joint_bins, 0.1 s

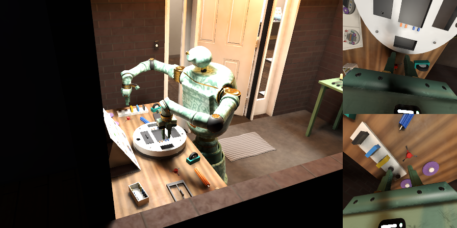R joints 101 87 -94 109 -124 104 -150, 412 -469 129, 0 0 -100, 65 76 0, 42. L joints 99 32 -86 108 126 -113 8, 469 111 158, 1 0 -100, -97 26 -1, 24. Torso joints 260. Base. Camera 1227 1141 1022, -53 -69 -49, -80 60 3

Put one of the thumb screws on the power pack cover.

124 131 124 119 133 115 110 98 126 145 134 137 132 122 124 55 128 128 128 128
